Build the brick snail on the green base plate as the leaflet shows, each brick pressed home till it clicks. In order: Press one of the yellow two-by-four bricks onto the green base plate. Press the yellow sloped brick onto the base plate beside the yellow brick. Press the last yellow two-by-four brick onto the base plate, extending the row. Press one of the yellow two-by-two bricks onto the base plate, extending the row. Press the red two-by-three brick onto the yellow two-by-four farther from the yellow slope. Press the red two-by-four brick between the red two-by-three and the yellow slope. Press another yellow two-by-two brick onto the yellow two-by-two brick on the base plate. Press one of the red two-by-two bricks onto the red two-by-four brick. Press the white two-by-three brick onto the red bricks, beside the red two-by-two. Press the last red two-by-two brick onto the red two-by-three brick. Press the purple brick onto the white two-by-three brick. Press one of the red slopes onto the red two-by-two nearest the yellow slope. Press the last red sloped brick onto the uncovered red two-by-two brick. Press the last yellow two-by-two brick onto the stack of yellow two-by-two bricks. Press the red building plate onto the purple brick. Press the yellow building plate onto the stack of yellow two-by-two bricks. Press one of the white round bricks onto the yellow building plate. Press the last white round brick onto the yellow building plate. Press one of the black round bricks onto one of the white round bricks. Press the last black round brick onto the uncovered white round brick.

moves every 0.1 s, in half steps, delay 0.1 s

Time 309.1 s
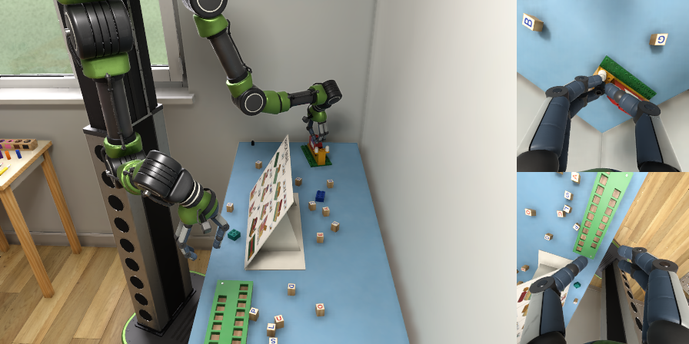C532 R465666431501600500410501456043t500469645i512530647m488530647e407646490 L555708644502600497437504578003t500510644i512490646m488489646e486641596

L498500499
hold
L498500499
L494508498494500498500
L492516498490498497500
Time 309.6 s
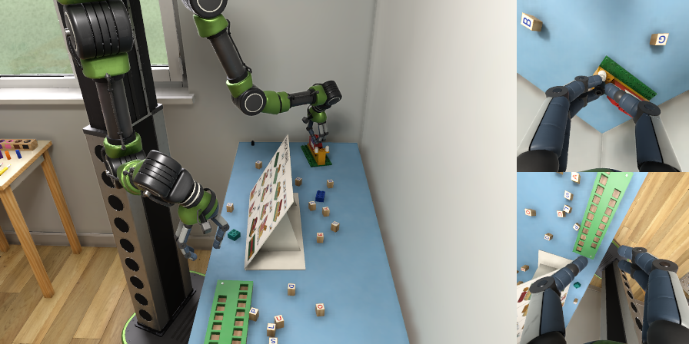C532 R465666431501600500410501456043t500469645i512530647m488530647e407646490 L555709644503600497437504578003t500510644i512490646m488489646e486641596

L492520498488498497500
L496518499
L498514501
L499510502
L501506502
